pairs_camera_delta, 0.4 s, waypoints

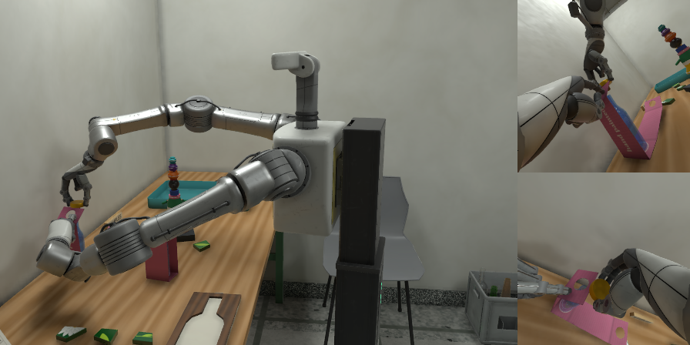R -596 97 1613, 1 97 25, -95 -7 29, 39, tips 14 22 134, 25 78 135, 7 78 135, -11 47 60. L -589 207 1531, -19 39 90, 19 92 -35, 0, tips 27 -85 102, 31 -119 131, 5 -44 70, -11 -40 64. Base. Camera 1494, -1 -97 -26

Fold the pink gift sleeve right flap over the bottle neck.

R: position x=+4 y=+15 z=+14 rotation rx=+0.1 ry=+0.0 rz=-0.1 grip=-15 thumb thumb_x=-2 thumb_y=+39 thumb_z=-14 index index_x=-3 index_y=-21 index_z=-6 middle middle_x=+0 middle_y=-19 middle_z=-6 ring ring_x=+0 ring_y=+0 ring_z=+0 | L: position x=+3 y=+2 z=+7 thumb thumb_x=-1 thumb_y=+0 thumb_z=+0 index index_x=+0 index_y=+0 index_z=+0 middle middle_x=+0 middle_y=+0 middle_z=-1 ring ring_x=+0 ring_y=+0 ring_z=+0 | base forward=+0 left=+0 turn_left=+0.0
